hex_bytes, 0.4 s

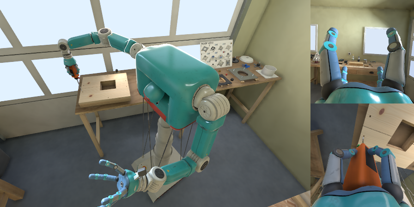R -612 653 985, -2 100 -1, 97 1 -24, 35, tips 0 -24 122, 25 0 122, 0 25 122, -23 0 122. L -155 491 137, -81 -51 -28, 15 -65 75, 126, tips 0 73 123, 73 0 123, 0 -73 123, -73 0 123. Base. Camera 910, 2 70 71, 100 -3 0

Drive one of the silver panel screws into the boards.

82280A85E800800800D77800800800800800800800800800800800800800800800800800800000800800800800800800800800800800800800800800800
